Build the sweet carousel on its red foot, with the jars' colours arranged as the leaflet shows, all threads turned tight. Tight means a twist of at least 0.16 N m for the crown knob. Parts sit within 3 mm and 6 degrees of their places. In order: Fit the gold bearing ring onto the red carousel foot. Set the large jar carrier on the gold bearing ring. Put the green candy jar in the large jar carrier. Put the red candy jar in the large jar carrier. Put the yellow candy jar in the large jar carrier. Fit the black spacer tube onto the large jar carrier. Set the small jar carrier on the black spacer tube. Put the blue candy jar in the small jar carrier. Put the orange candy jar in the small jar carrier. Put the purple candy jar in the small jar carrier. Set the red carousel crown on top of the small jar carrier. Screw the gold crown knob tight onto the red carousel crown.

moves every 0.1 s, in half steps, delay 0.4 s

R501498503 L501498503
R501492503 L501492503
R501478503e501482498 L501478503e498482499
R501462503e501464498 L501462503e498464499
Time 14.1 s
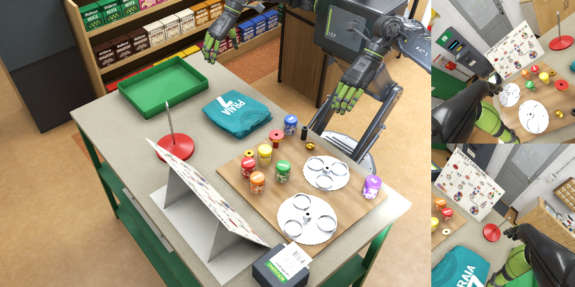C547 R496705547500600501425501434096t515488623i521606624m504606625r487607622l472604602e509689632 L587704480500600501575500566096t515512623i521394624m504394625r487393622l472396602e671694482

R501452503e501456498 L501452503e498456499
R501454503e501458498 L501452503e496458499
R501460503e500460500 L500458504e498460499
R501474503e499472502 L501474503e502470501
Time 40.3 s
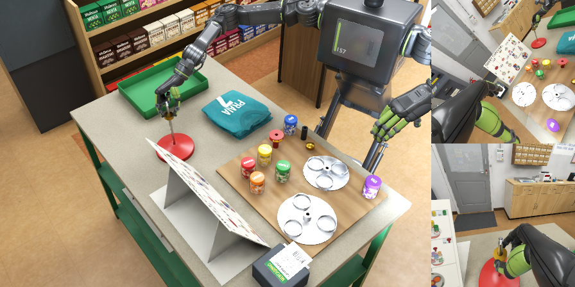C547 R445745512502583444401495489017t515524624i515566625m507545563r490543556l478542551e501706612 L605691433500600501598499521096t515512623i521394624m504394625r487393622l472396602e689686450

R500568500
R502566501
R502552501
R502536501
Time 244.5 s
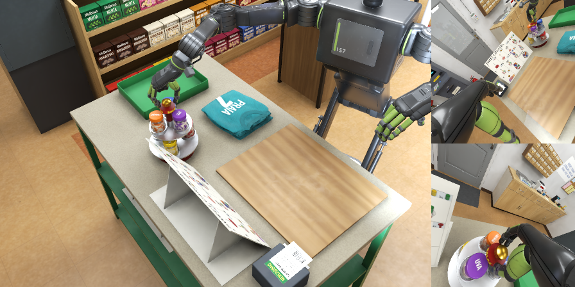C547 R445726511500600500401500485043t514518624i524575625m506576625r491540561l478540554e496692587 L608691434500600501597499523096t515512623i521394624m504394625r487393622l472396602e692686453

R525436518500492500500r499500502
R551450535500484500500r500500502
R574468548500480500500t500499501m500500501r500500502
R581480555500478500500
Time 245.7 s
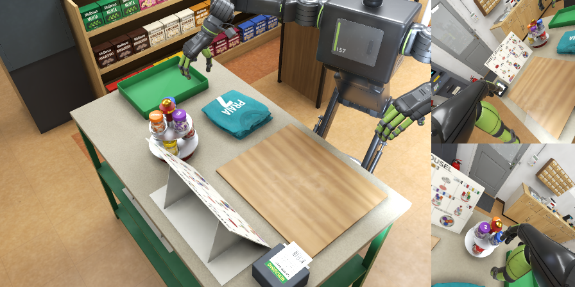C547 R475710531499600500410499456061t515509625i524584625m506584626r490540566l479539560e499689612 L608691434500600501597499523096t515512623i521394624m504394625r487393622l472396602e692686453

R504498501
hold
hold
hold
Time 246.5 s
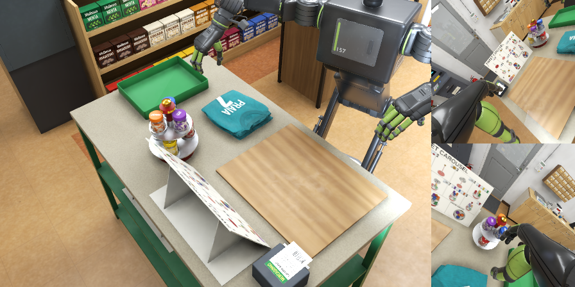C547 R483709536500600500414500449061t515509625i524584625m506584626r490540566l479539560e501689620 L608691434500600501597499523096t515512623i521394624m504394625r487393622l472396602e692686453

hold
hold
hold
hold
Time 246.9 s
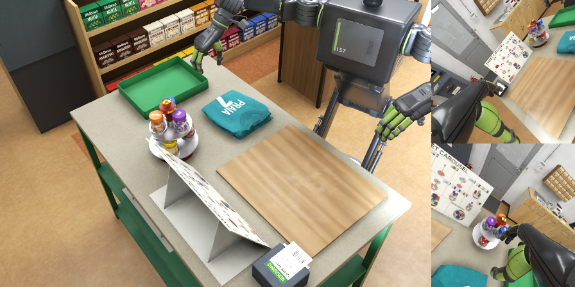C547 R483709536500600500414500449061t515509625i524584625m506584626r490540566l479539560e501689620 L608691434500600501597499523096t515512623i521394624m504394625r487393622l472396602e692686453

hold
hold
hold
hold
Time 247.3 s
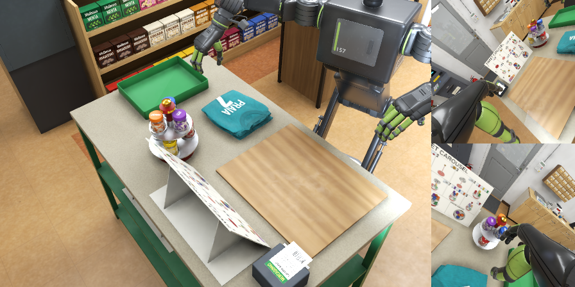C547 R483709536500600500414500449061t515509625i524584625m506584626r490540566l479539560e501689620 L608691434500600501597499523096t515512623i521394624m504394625r487393622l472396602e692686453

done
